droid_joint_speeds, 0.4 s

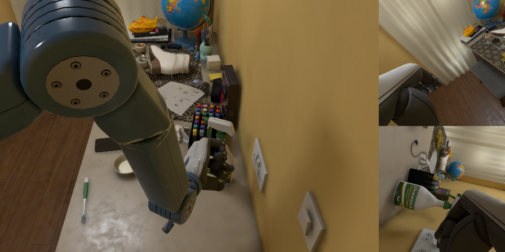R joints -21 117 -54 105 -45 -58 109, 464 -934 973, 32 -84 -43, 94 32 7, 0, tips 30 63 114, 24 68 177, 9 62 106, -14 57 94, -31 55 85. L joints 85 11 -62 83 46 -99 58, 843 -65 1249, 0 0 -100, -100 0 0, 136, tips 22 16 175, 30 -149 177, 6 -149 178, -18 -150 173, -40 -147 146. Torso joints 439. Camera -161 -797 1670, 76 -3 -65, -3 -100 1

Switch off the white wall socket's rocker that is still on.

[-0.03, -0.06, 0.07, -0.32, -0.13, 0.22, 0.19, 1.00, 0.000, 0.000, 0.000, 0.000, 0.000, 0.000, 0.000, 0.000, 0.000, 0.000, 0.000, 0.000, 0.000, 0.000, 0.000, 0.00, 0.00, 0.00, 0.00, 0.00, 0.00, 0.00, 0.00, 0.000, 0.000, 0.000, 0.000, 0.000, 0.000, 0.000, 0.000, 0.000, 0.000, 0.000, 0.000, 0.000, 0.000, 0.000, 0.002]
